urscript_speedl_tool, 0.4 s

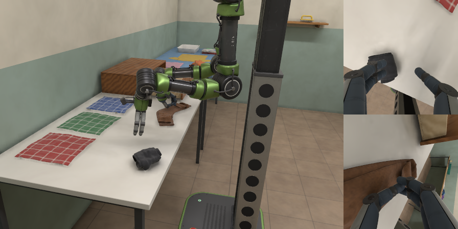R 27 602 1691, 54 66 52, 48 -75 46, 0, tips 0 0 140, 12 0 143, -12 0 143. L -128 505 1108, -14 99 -2, -15 0 99, 59, tips 0 39 146, 12 -38 147, -12 -38 146. Base. Camera 642, 1 37 93, 100 -3 0

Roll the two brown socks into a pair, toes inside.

speedl(in_tool([0.000, 0.041, 0.002, 0.24, -0.01, -0.01]), a=5) # right
rq_move(223) # right
set_thumb([0.000, -0.069, 0.030]) # right
set_index([0.000, 0.062, 0.025]) # right
set_middle([0.000, 0.064, 0.025]) # right
speedl(in_tool([0.000, 0.000, 0.000, 0.00, 0.00, 0.00]), a=5) # left
rq_move(135) # left
set_thumb([0.000, 0.000, 0.000]) # left
set_index([0.000, 0.000, 0.000]) # left
set_middle([0.000, 0.000, 0.000]) # left
set_base([0.000, 0.000, 0.000])
